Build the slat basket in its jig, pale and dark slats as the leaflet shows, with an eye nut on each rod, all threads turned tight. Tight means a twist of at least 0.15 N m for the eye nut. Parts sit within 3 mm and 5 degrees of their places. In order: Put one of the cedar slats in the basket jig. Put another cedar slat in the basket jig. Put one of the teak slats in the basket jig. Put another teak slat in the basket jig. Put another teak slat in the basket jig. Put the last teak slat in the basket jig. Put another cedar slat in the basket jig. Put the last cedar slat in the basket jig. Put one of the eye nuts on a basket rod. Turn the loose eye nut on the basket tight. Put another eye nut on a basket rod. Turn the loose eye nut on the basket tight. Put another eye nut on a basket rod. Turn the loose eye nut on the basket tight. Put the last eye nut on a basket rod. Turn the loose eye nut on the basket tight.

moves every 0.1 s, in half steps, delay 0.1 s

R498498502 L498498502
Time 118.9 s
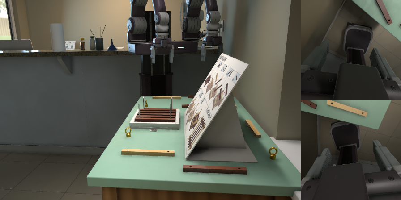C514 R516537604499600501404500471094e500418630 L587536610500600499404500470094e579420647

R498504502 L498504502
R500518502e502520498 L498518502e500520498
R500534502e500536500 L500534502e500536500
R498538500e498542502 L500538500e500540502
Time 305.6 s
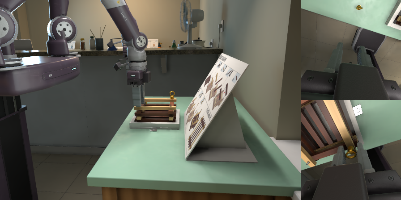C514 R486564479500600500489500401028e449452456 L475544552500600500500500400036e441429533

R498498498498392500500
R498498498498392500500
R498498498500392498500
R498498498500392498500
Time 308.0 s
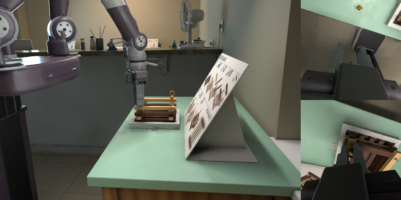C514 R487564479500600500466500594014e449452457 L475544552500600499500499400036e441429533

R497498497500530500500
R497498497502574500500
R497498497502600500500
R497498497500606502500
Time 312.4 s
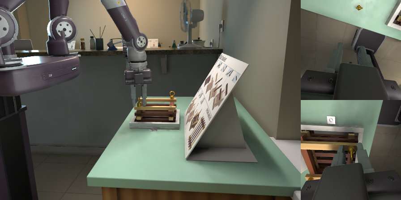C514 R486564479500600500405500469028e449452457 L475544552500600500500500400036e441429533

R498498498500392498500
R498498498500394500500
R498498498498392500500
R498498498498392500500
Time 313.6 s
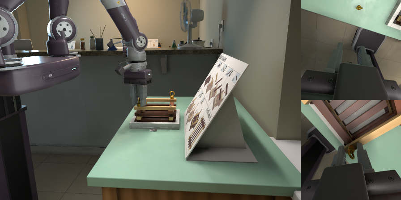C514 R486564479500600500591500459028e449452456 L475544552500600499500499400036e441429533

R498498498500392500500
R498498498500394500500
R498498498500392498500
R498498498498392498500
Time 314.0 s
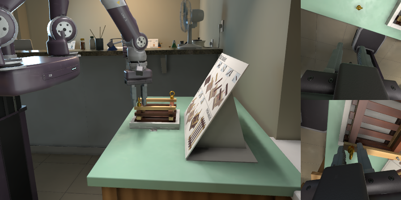C514 R486564479500600500587500549028e449452456 L475544552500600500500500400036e441429533

R498498498498392498500
R498498498500392498500
R498498498500392500500
R498498498500392500500
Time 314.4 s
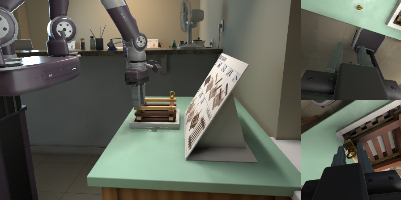C514 R486564479500600500532500595028e449452457 L475544552500600499500499400036e441429533

R498498498500394500500
R498498498500422498500
R500498498500466498500
R498498498500492500500
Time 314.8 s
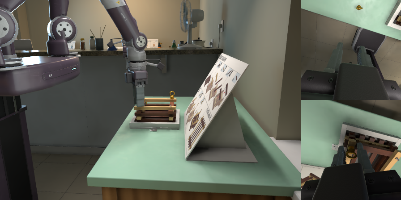C514 R486564479500600500466501594028e449452457 L475544552500600500500499400036e441429533

hold
R498498498500502500472
hold
hold
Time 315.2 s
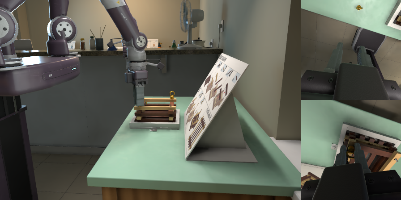C514 R486564479500600499466501594013e449452457 L475544552500600499500499400036e441429533

hold
hold
R497498497502528500500
R497498497502574500500
R498498498502600500500
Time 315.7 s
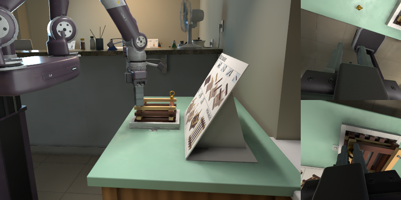C514 R486564479500600500493500600014e449452456 L475544552500600499500499400036e441429533

R498498498500606500500
R498498498500608500500
R498498498502608500500
R498498498502608500500
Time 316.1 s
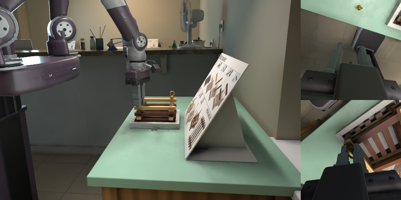C514 R486564479500600499569501573014e449452457 L475544552500600499500499400036e441429533

R498498498502608500500
R498498498502608500500
R498498498502608500500
R498498498502606500500
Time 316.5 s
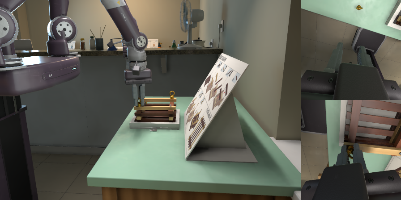C514 R486564479500600499600500498014e449452457 L475544552500600499500499400036e441429533

R498498498502608500500
R497498497502608500500
R497498497502608500500
R498498498502608500500
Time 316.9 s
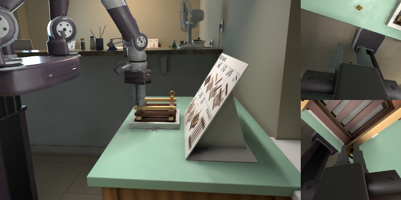C514 R486564479500600500566500425014e449452456 L475544552500600499500499400036e441429533

R498498498502608500500
R498498498502608500500
R498498498502608500500
R498498498502608500500
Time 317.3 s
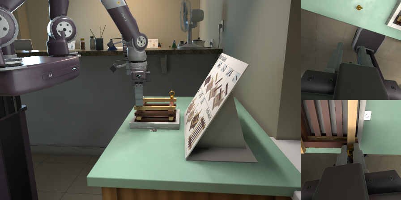C514 R486564479499600500499500400014e449452456 L475544552500600500500500400036e441429533

R498498498502608498500
R500498498502608498500
R500498498502608500500
R499498496502608500500
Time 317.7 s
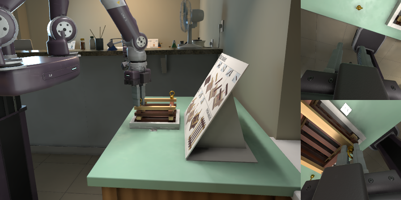C514 R486564479500600500425499434014e449452457 L475544552500600499500499400036e441429533

R498498498502606498500
R498498498502608498500
R498498498502608500500
R499498496502608500500
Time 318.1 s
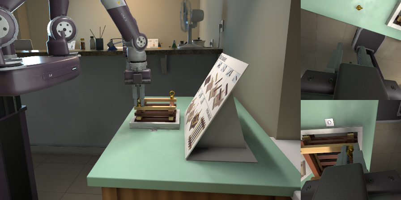C514 R486564479500600500402500522014e449452456 L475544552500600499500499400036e441429533

R498498498500606500500
R498498498500578500500
R498498498500534500500
hold
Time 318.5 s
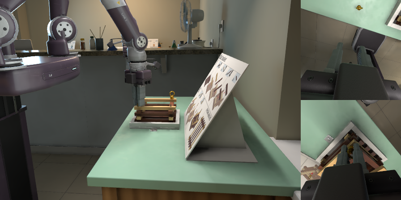C514 R486564479500600499429500570014e449452457 L475544552500600499500499400036e441429533

hold
R497498497502500498514
hold
hold
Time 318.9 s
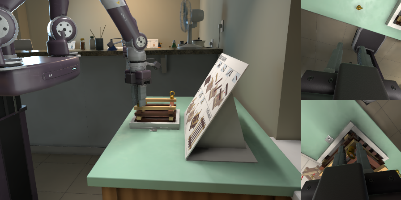C514 R486564479500600500429500571028e449452456 L475544552500600499500499400036e441429533

hold
R500500500500490500500
R500500500500450500500
R498498498500410500500
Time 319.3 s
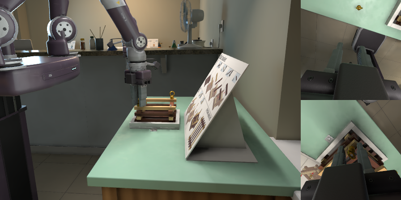C514 R486564479500600500423500564028e449452456 L475544552500600500500500400036e441429533

R498496498500394500500
R498498498498392498500
R498498498500392498500
R498498498500392500500
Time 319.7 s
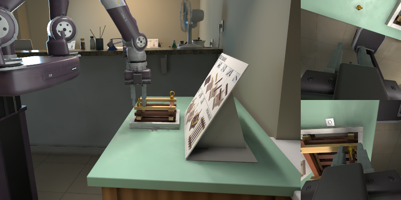C514 R486564479500600500402500479028e449452456 L475544552500600500500500400036e441429533

R498498498498392500500
R498500498498394500500
R498498498500392500500
R498498498500392500500
